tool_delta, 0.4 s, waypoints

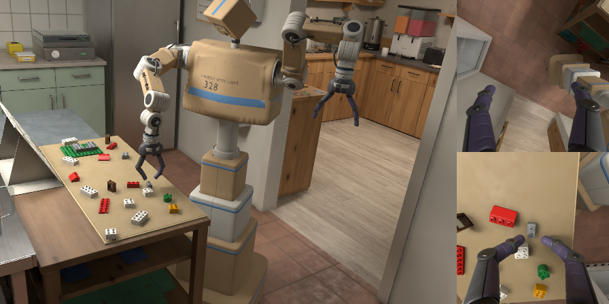R -236 768 1532, 0 100 0, 90 0 43, 27, tips 0 -22 146, 0 22 147. L 420 448 1463, 0 100 0, -93 0 36, 126, tips 0 75 146, 0 -74 147. Base. Camera 831, 3 38 92, 100 -9 0

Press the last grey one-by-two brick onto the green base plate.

R503499501500500500501t500500500i500500500 L500500500500500500500 B500500500
